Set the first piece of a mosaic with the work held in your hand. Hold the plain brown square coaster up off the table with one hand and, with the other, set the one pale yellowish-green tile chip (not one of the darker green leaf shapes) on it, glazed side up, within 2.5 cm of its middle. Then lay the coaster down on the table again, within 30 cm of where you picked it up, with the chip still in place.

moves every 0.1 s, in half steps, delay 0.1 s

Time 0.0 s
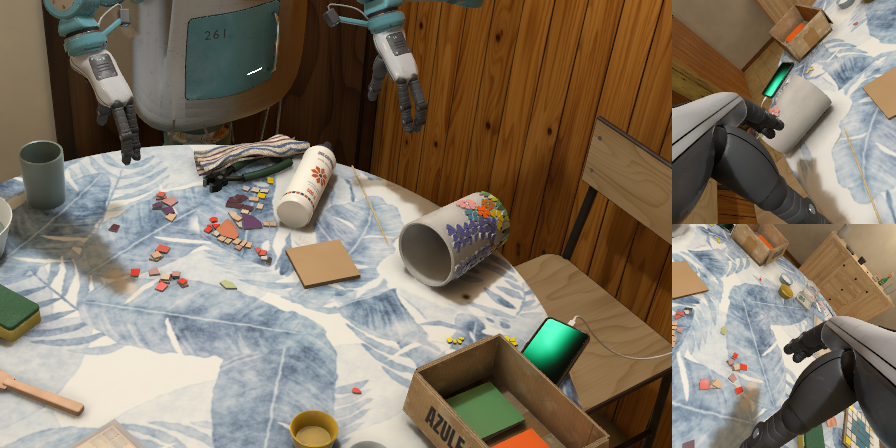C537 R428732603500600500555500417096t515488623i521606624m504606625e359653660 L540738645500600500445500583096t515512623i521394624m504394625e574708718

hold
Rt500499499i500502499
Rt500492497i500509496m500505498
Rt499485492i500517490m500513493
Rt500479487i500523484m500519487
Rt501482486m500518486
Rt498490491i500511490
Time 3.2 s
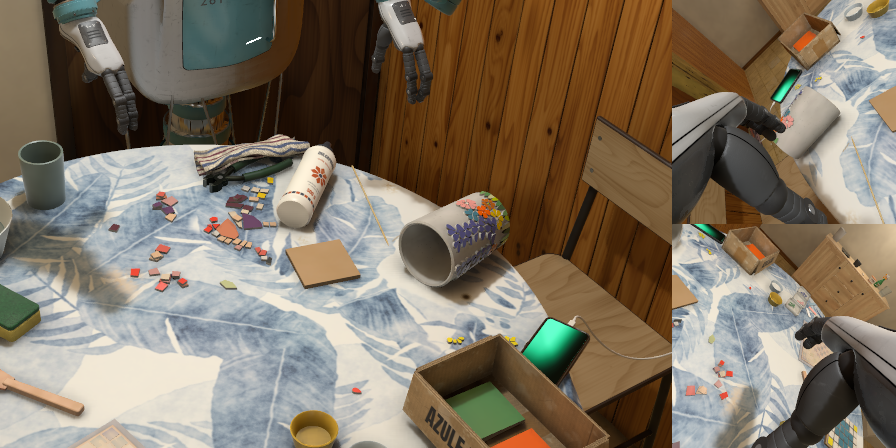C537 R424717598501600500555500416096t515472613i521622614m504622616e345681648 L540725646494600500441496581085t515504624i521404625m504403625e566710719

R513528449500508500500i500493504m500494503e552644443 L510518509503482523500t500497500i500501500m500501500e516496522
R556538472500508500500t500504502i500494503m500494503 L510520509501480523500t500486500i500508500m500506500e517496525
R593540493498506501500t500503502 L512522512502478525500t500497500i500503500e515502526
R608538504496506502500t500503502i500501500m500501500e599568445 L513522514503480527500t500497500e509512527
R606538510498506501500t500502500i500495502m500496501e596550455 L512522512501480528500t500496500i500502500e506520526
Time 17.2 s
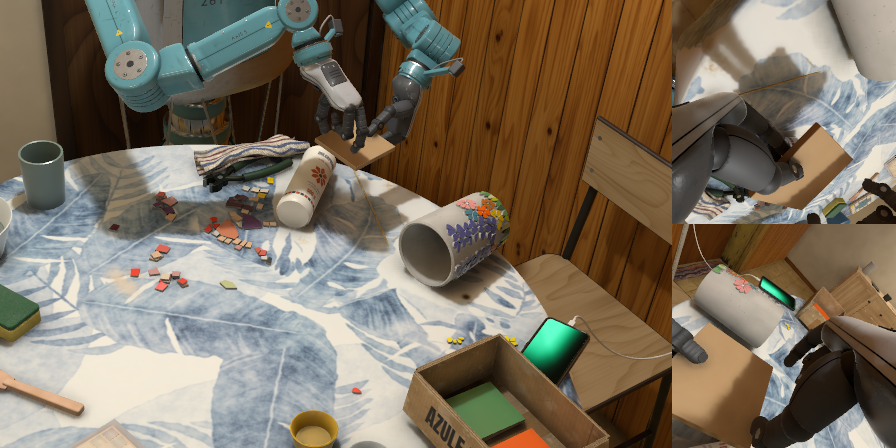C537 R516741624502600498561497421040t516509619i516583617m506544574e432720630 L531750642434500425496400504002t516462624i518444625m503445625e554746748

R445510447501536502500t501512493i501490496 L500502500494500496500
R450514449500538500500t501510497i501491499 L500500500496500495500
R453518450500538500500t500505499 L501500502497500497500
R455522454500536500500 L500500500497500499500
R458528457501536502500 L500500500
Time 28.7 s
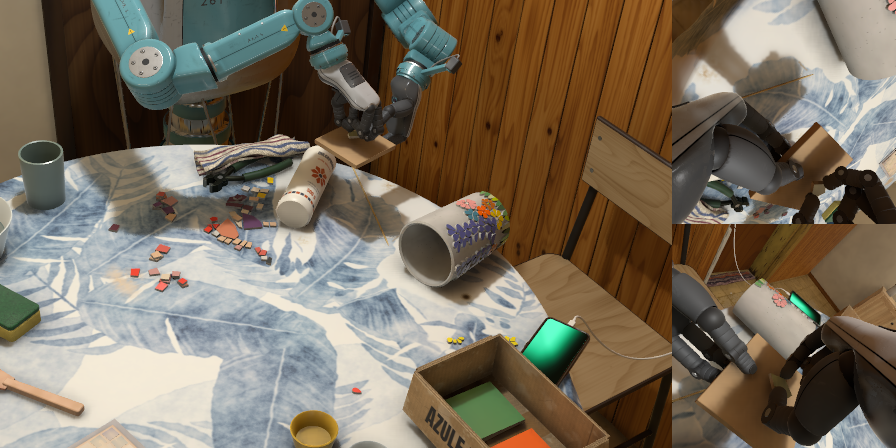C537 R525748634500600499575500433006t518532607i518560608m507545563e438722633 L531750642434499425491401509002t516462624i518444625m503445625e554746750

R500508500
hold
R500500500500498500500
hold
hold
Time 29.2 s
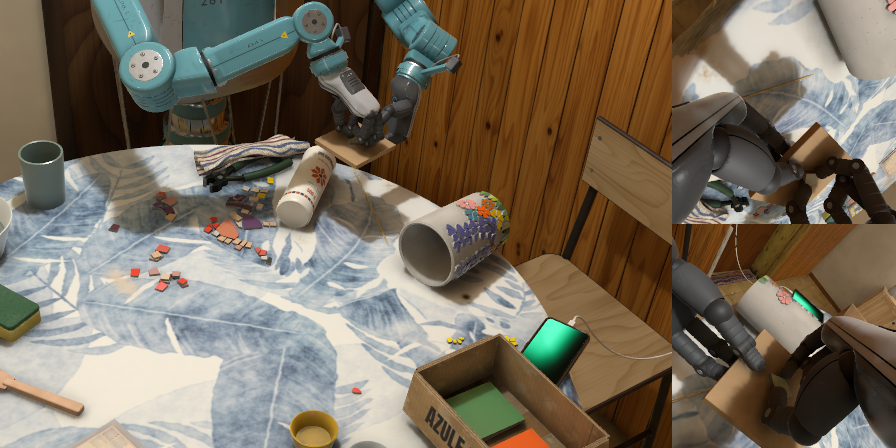C537 R525749634500600499575500434006t518532607i518560608m507545563e438722634 L531750642434499425491401509002t516462624i518444625m503445625e554746750

R500500500t500503498i501496498
R500502500t500501499i500499499
Rt500499500i500501500
R500498500t500498500
R500484500t500497501i500502500
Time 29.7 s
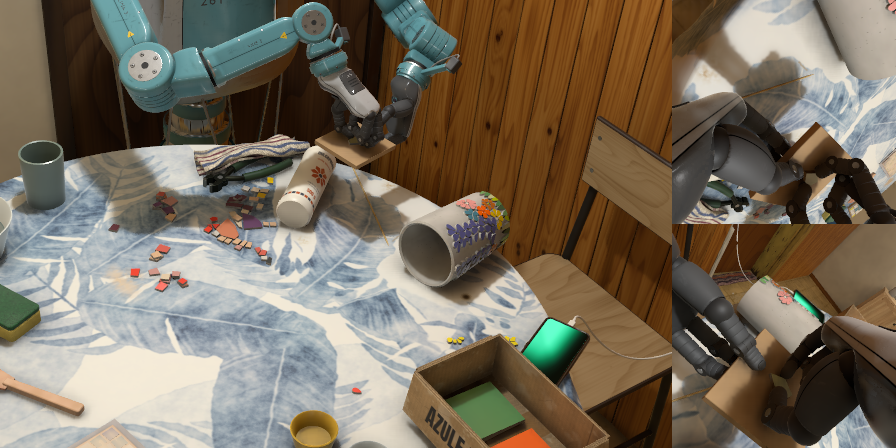C537 R525749634500600499575500434006t518532607i518560608m507545563e438722634 L531750642434499425491401509002t516462624i518444625m503445625e554746750

R500468500t500495501i499506500m500499502
R500466500t500496500i499507499m500499506
R500472500i499505499m500498507
R500484500m500499507
Rt499500499m500500506
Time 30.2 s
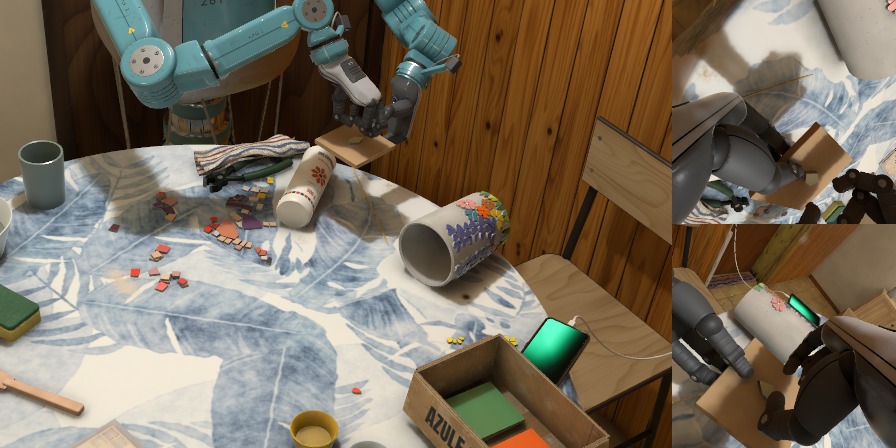C537 R525743634500600499575500434014t518526607i517567608m507543568e439720633 L531750642434499425491401509002t516462624i518444625m503445625e554746750

hold
hold
Rt500499502i500503502m500501502
Rt500489511i499514506m499504513
Rt500468515i500538508m497527535
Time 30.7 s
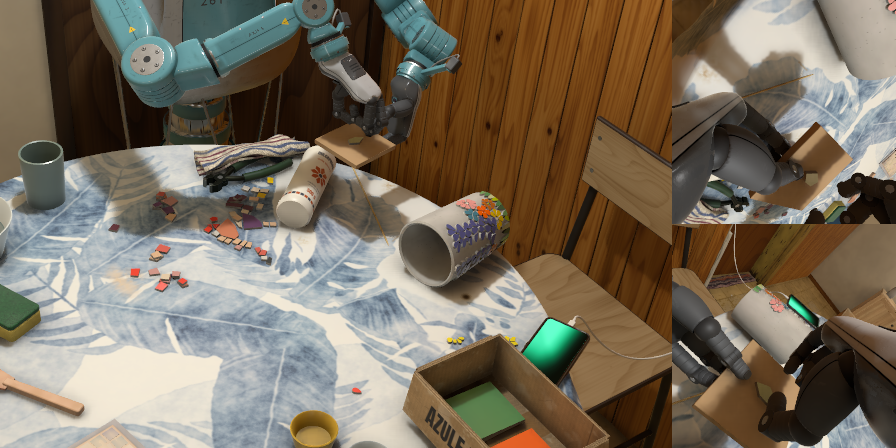C537 R525742634500600499575500434016t517526607i517569609m507544575e440719633 L531750642434499425491401509002t516462624i518444625m503445625e554746750

Rt498449505i502548503m497564538
Rt495449491i505542495m499579521
Ri504526491m500560502
Rt500485490i503515493
Rm500512495
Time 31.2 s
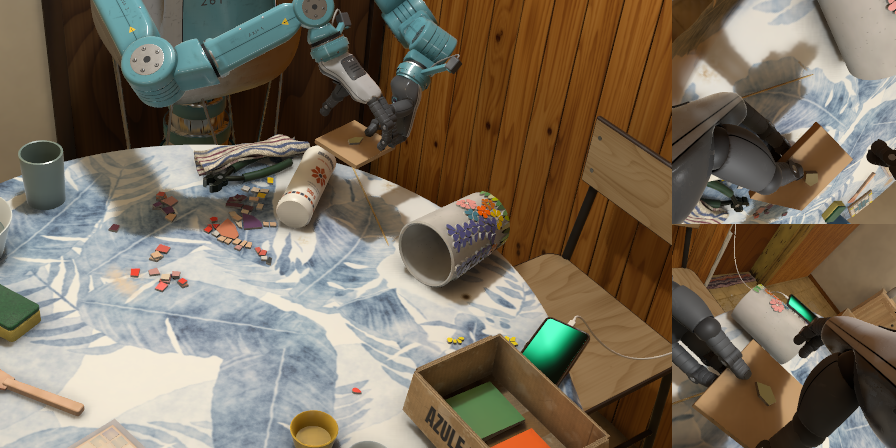C537 R525742634500600499575500434096t513467610i520624610m504622612e440719633 L531750642434499425491401509002t516462624i518444625m503445625e554746750

Rt502498497
R500504500500502500500t501507505i500495504m500497504
R499508503t500513510i500488509m500489510
R499514503500504500500t500511509i500487510m500488509
R499518503500504500500t500509506i500488509m500488509
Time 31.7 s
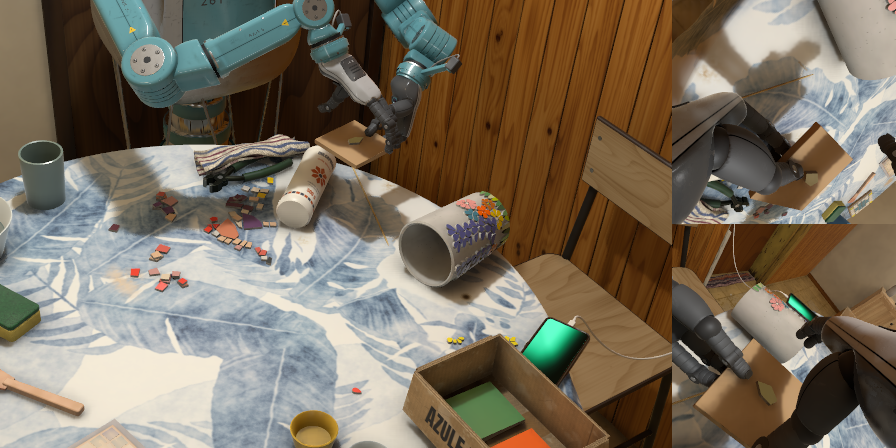C537 R525744635500600500574500433096t515472614i521623613m504622615e439720633 L531750642434499425491401509002t516462624i518444625m503445625e554746750

R499518503500504500500i500490507m500494504
R499516503499504498500t500504502i500494503m500495503
R499514503499504498500t500503502i500496502m500497502
R498510501500504500500t500503502m500499500
R501506502t500498499i500497502m500497501
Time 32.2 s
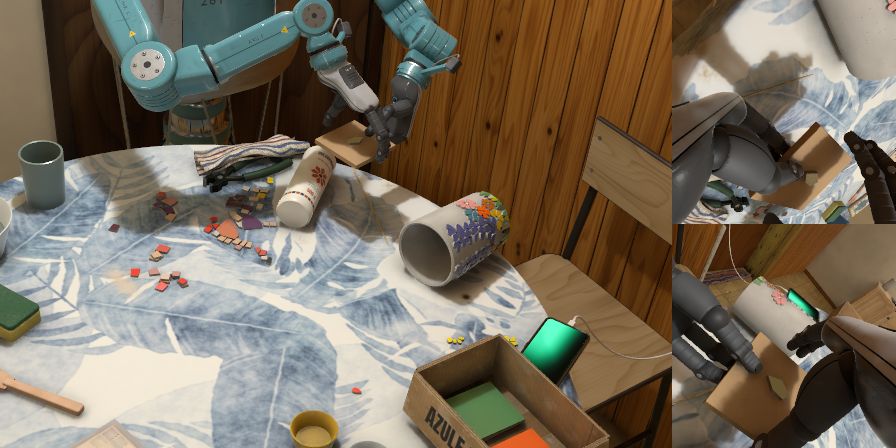C537 R524748635501600499572499430096t515480619i521611621m504613622e439723634 L531750642434499425491401509002t516462624i518444625m503445625e554746750

Rt500495497i500500501m500499501
Rt500501500i500501500m500501500
Rt500508503i500498500m500499500
Rt500501500i500500499m500499500
Rt500501501i500491503m500491502
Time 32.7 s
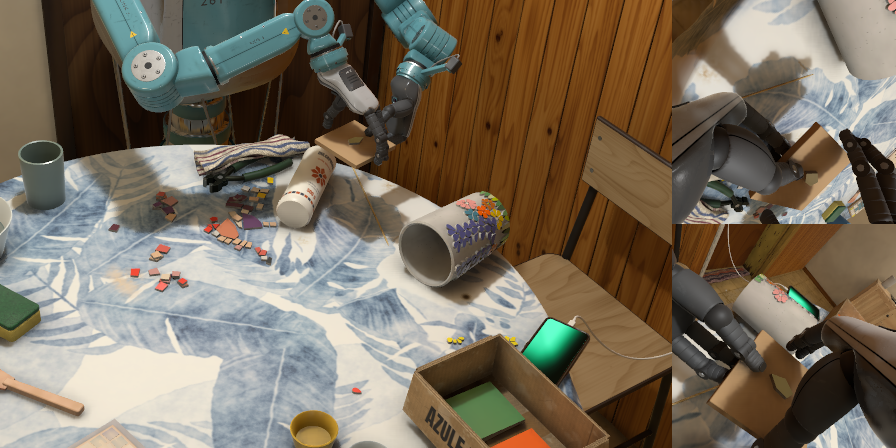C537 R524748635500600499571499430096t515483620i521609622m504612622e439723634 L531750642434499425491401509002t516462624i518444625m503445625e554746750

Rt501509503i501491502
Rt501505502m500491501
Rt501509504i500496502m500491501
Rt501509503i500491502m500491501
Ri501491502m500491501
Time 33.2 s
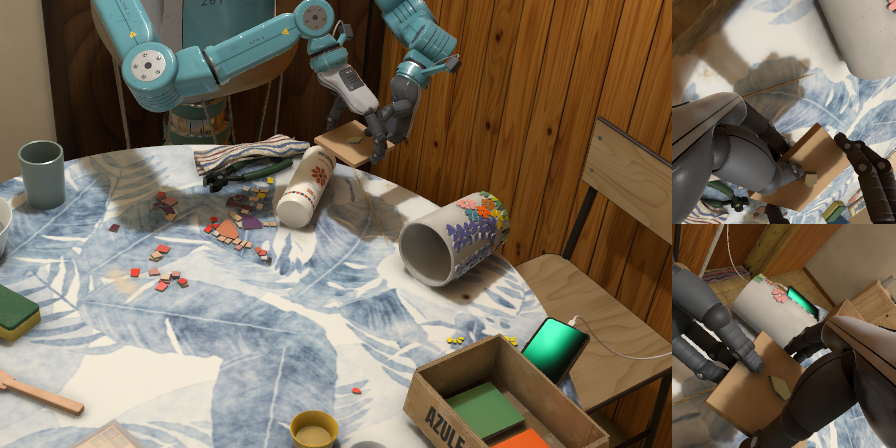C537 R524748635500600499571499430096t516489623i521602624m504601624e439723634 L531750642434499425491401509002t516462624i518444625m503445624e554746750

Rt501509502m500491500
hold
Rt500510502i500494501
hold
hold
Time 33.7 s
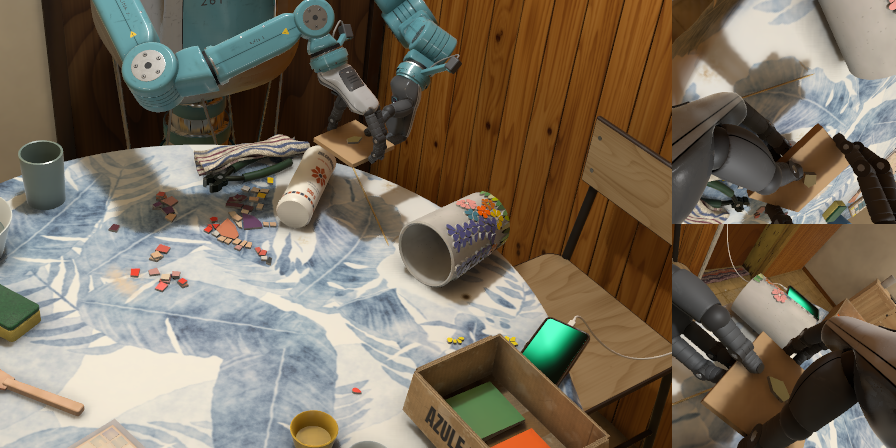C537 R524748635500600499571499429096t517489623i522600625m504599624e439723634 L531750642434499425491401509002t516462624i518444625m503445624e554746750

R498500501 Lt503484494i501511496m501505498
L498500496t499500500i500501500m500501500
Lt500501500i500499500m500499500
Lt500501500i500498500m500498500
R500500500 Lt501501500i500498500m500497500
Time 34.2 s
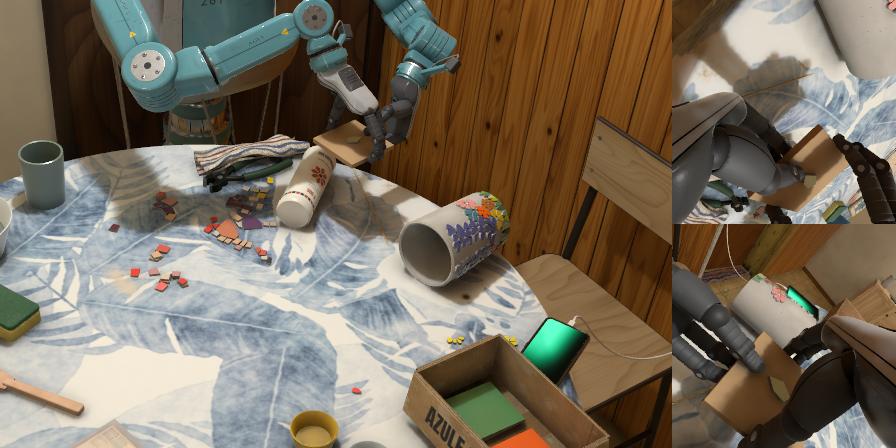C537 R524748635500600499571499429096t517489623i522600625m503599624e439723634 L531750642434499425491401509006t515464625i518443625m503444625e553746750

R497500497 L503500501t501502500i500497500m500497500
R483502479 L513500514t500509500i501491500m500491500
R470504459500504500500 L522500527t500511500i502489500m501489500
R466514434500512500500 L530500535t499509500i502492500
R468524414500518500500e463500483 L533502536i502497500
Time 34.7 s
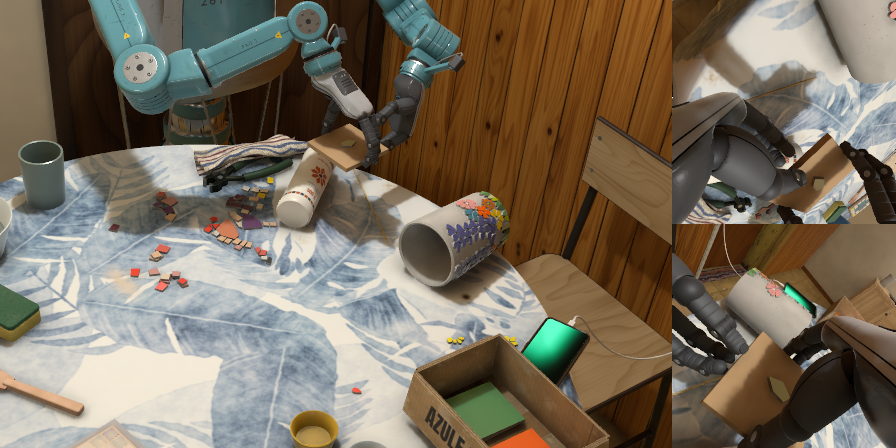C537 R520749629500600499570499428096t517488623i522600625m504599624e433724632 L534750646434499425491401509025t515473625i519432625m503434625e555745755

R475534404499524498500e470500486 L528500530t500501500
R479540405497530499500e482502494 L517500521
R482550410497530499500 L509500511i501500500
R487560417497530499500
R490576435497526499500
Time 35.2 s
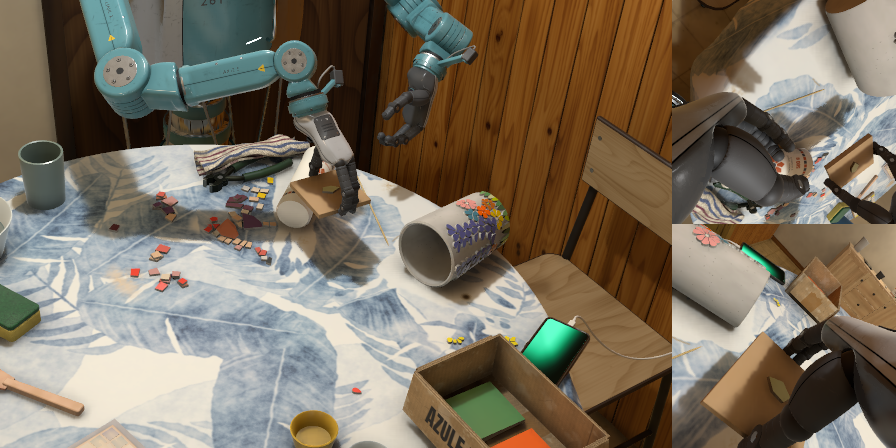C537 R514758607501600499553499415096t517488623i522600625m504599624e429724630 L540750652434499425491401509029t515475625i521431625m504431625e557744759

R493588457497520499500
R496586480497512499500
R500576494499508498500 L500500500
R503554501
R501536502500502500500
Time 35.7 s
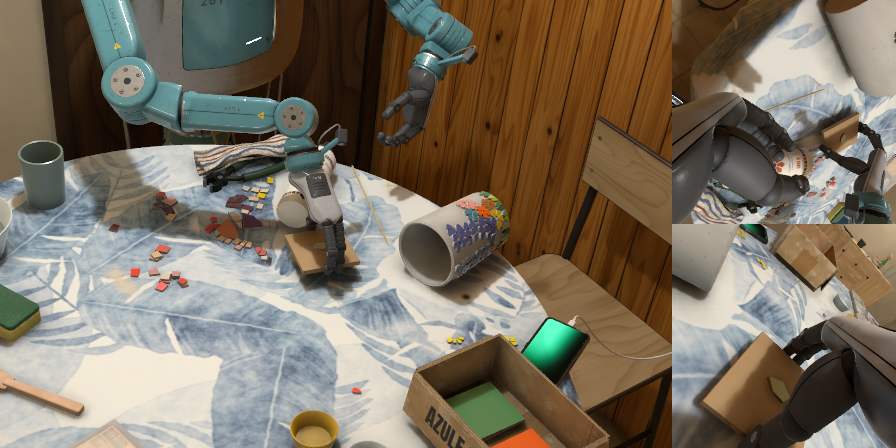C537 R513781596501600498537498407096t517488623i522600625m504599624e431731636 L540750652434499425491401509029t515475625i521431625m504431625e557744759

R501518502498502501500
hold
R500502500500500500500
hold
Rt500508502i500496501m500495500
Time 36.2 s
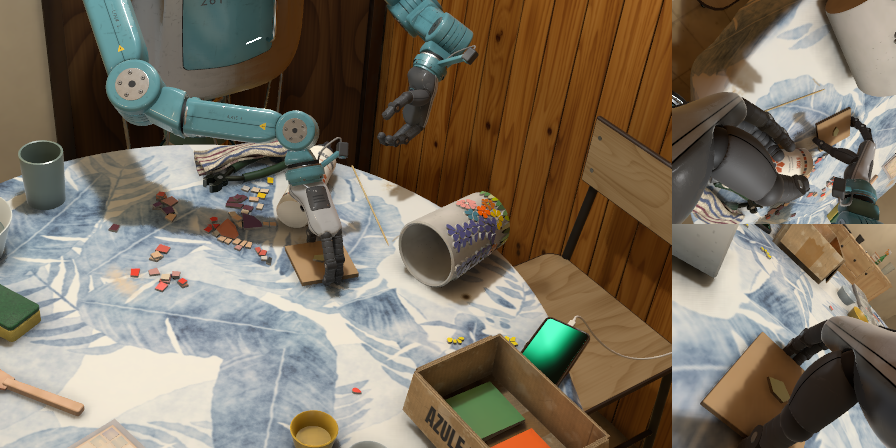C537 R513784596501600498537497407096t517488623i522599625m504599624e431732637 L540750652434499425491401509029t515475625i521431625m504431625e557744759

Rt500503501i500499500m500498500
Rt500499500i500501500m500501500
R500504500t500499500i500502500m500502500
Rt500499500i500502500m500502500
Rt500498499i500502500m500503500
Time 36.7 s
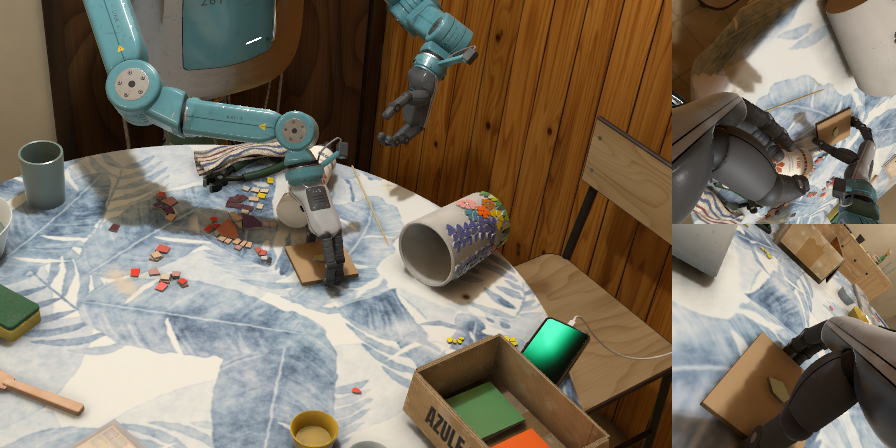C537 R513784596501600497537497407096t517486622i522601625m504600624e431732637 L540750652434499425491401509029t515475625i521431625m504431625e557744759

R500500500t500496498i500504499m500507500
R498486501t499491496i500509497m500513498e496490491
R500466500t499488493i499511495m501516496
R500442500t500494496i499508496m501509497
R500426500t501500500m500502499
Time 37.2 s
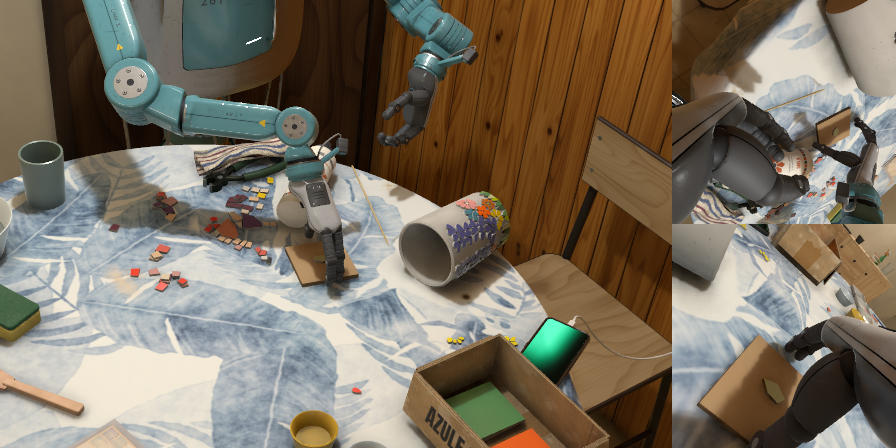C537 R513781596501600498537497407096t516478619i522610622m504612622e431730635 L540750652434499425491401509029t515475625i521431625m504431625e557744759

R500426500t500505502m500498500
R500436500
R500452500t499502500
R500466500
R502482499t499500500
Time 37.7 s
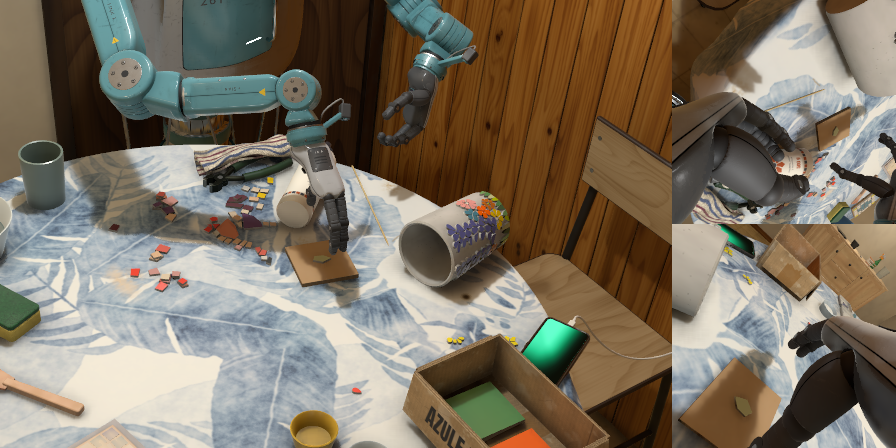C537 R513764596501600497537497407096t516480619i521614620m504614621e431725632 L540750652434499425491401509029t515475625i521431625m504431625e557744759

hold
R500500500
hold
hold
hold
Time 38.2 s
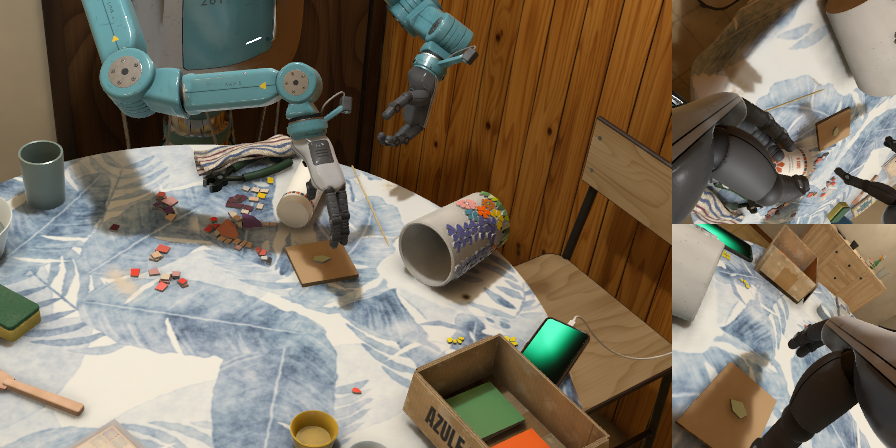C537 R513762596501600498537497407096t515480619i521614620m504614621e431724631 L540750652434499425491401509029t515475625i521431625m504431625e557744759

hold
hold
hold
hold
hold
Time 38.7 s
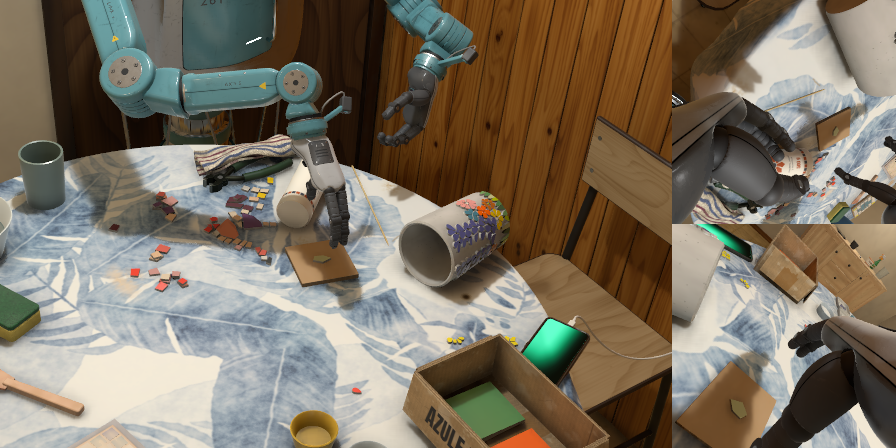C537 R513762596501600498537497407096t515480619i521614620m504614621e431724631 L540750652434499425491401509029t515475625i521431625m504431625e557744759

hold
hold
hold
hold
hold
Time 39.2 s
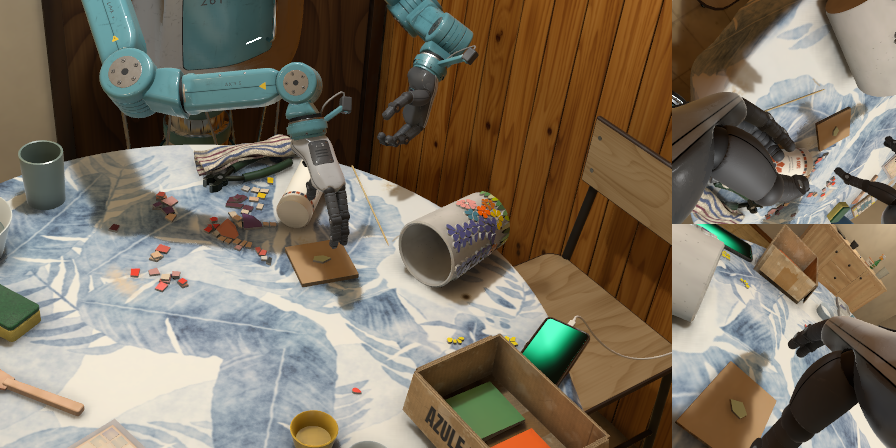C537 R513762596501600498537497407096t515480619i521614620m504614621e431724631 L540750652434499425491401509029t515475625i521431625m504431625e557744759

hold
hold
hold
hold
hold
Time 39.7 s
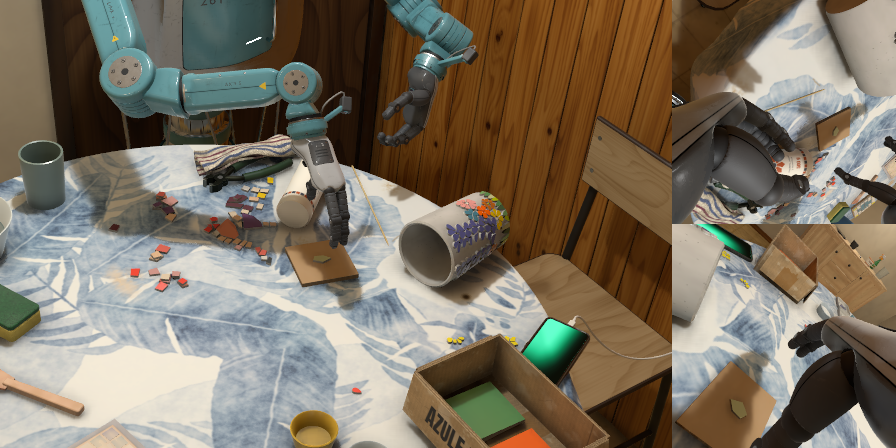C537 R513762596501600498537497407096t515480619i521614620m504614621e431724631 L540750652434499425491401509029t515475625i521431625m504431625e557744759

done
